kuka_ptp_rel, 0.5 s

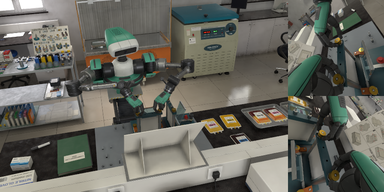R joints 102 35 -84 109 78 -65 31, 479 27 225, 0 -1 -100, 69 72 -1, 25, tips 14 27 124, 24 67 125, 7 67 125, -10 42 58, -22 41 52. L joints 105 65 -89 107 113 -64 -29, 480 177 225, -1 0 -100, -38 93 1, 26, tips 16 -27 124, 24 -68 125, 6 -67 125, -10 -41 58, -22 -39 53. Torso joints 240. Base. Camera 1816 -171 1187, -84 15 -52, 21 98 -4

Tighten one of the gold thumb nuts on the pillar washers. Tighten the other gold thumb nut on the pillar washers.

R: PTP_REL {A1 -7.17, A2 -10.24, A3 9.52, A4 -24.17, A5 30.25, A6 -16.72, A7 -71.58}
R: GRIP(24.8)
L: PTP_REL {A1 7.80, A2 -1.58, A3 -6.09, A4 15.42, A5 -37.30, A6 -9.79, A7 77.27}
L: GRIP(25.9)
L: SET_thumb({thumb_x -0.2, thumb_y 1.0, thumb_z 0.0})
L: SET_ring({ring_x 0.0, ring_y 0.1, ring_z 0.9})
L: SET_little({little_x -0.1, little_y 0.7, little_z 1.2})
SET_torso({t1 -1.7})
